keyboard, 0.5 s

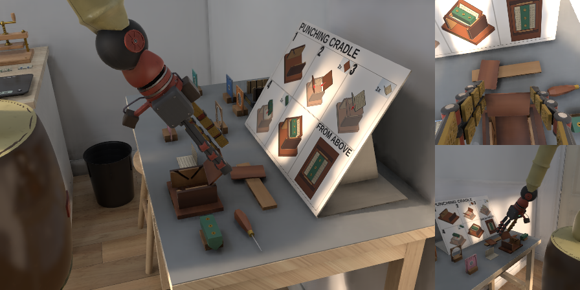R -14 414 744, 52 84 17, 19 8 -98, 72. Camera 509, -2 47 88, 100 4 0

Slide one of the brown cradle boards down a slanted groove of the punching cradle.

> a7 f6 w1 k3 q3 x8
